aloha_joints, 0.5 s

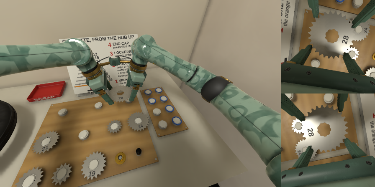R joints 88 22 -60 84 121 -118 8, 580 -63 107, 1 30 -95, 100 -1 1, 90. L joints 120 19 -109 81 137 -76 -14, 581 31 107, 2 -29 -96, -100 0 -2, 90. Torso joints 210. Base. Head -14 43. Camera 205 -20 442, 71 -18 -68, -25 -97 0
[2.093, 0.332, -1.905, 1.421, 2.393, -1.326, -0.238, 0.82, 1.532, 0.378, -1.049, 1.472, 2.107, -2.064, 0.138, 0.82, 0.210, 0.000, 0.000, 0.000, -0.248, 0.751]

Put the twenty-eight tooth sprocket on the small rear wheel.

[2.253, 0.561, -1.918, 1.744, 2.444, -1.346, -0.149, 0.80, 1.640, 0.308, -1.103, 1.635, 2.205, -2.060, 0.406, 0.80, 0.209, 0.000, 0.000, 0.000, -0.248, 0.751]
